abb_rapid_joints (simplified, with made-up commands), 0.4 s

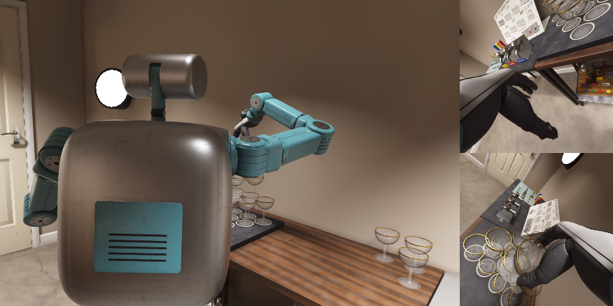R joints 107 57 -76 98 91 -75 13, 538 -257 361, 0 0 -100, 87 49 0, 74, tips 16 2 125, 22 91 126, 4 92 125. L joints 39 35 -68 142 9 -108 74, 347 115 92, 0 0 -100, -100 0 0, 88, tips 15 5 124, 21 -98 125, 4 -98 125. Torso joints 311. Base. Camera -766 -152 555, 99 -4 -16, -4 -100 4
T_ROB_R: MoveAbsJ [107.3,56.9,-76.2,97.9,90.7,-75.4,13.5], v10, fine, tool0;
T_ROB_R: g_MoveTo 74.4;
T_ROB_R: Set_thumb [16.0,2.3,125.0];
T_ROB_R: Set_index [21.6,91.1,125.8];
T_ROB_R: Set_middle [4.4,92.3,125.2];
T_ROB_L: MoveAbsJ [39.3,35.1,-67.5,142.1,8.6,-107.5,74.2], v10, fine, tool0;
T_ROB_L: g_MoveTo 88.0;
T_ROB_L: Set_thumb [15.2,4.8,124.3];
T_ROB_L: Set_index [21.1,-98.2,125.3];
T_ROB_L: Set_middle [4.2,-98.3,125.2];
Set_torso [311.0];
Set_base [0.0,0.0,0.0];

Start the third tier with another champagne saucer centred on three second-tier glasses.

T_ROB_R: MoveAbsJ [106.3,46.1,-77.0,90.5,86.6,-73.7,16.4], v200, fine, tool0;
T_ROB_R: g_MoveTo 59.8;
T_ROB_R: Set_thumb [17.3,26.4,124.2];
T_ROB_R: Set_index [20.2,74.5,125.7];
T_ROB_R: Set_middle [4.6,84.4,125.2];
T_ROB_L: Set_thumb [15.4,5.0,124.3];
T_ROB_L: Set_index [21.0,-98.3,124.8];
T_ROB_L: Set_middle [4.2,-98.5,125.2];
